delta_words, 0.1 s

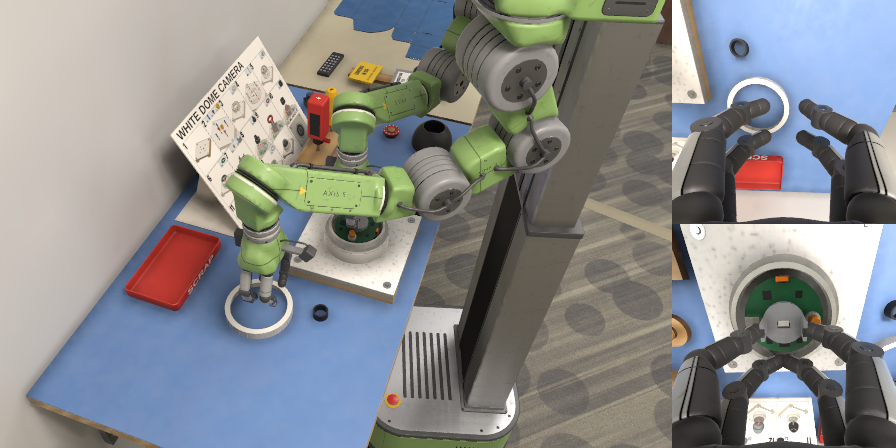R 46 924 917, 0 100 0, -34 1 -94, 37, tips 18 -26 146, 18 27 146, -18 3 146, -18 -7 146. L -106 873 670, 0 100 0, -31 0 -95, 27, tips 19 22 147, 18 -22 146, -18 -21 146, -18 22 147. Base. Camera 1042, 1 72 69, 100 -2 0

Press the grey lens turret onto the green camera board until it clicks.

R left 1 down 5 close 15t500514496i500478493m500480489r500520490 L right 0 tipaway 0 open 1t500501500i500500500m500500500r500500500 B500500500
